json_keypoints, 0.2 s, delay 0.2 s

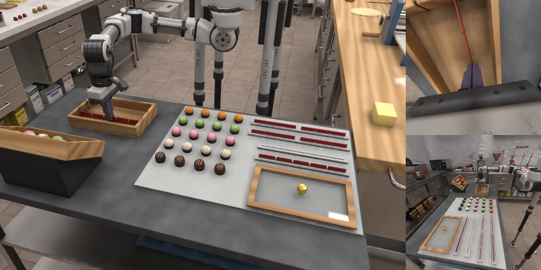R 689 -244 34, -2 -1 -100, 100 9 -2, 1. Base. Camera 1403 371 603, -75 -30 -59, -37 93 0
{"arm": {"points": [691.4, -243.6, 154.4, 679.0, -245.4, 34.6, 699.9, -243.4, 34.2]}, "base": [0.0, 0.0, 0.000]}

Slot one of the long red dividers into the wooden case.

{"arm": {"points": [691.4, -243.6, 150.6, 673.0, -245.9, 30.9, 705.9, -242.9, 30.4]}, "base": [-0.2, -0.2, 0.000]}
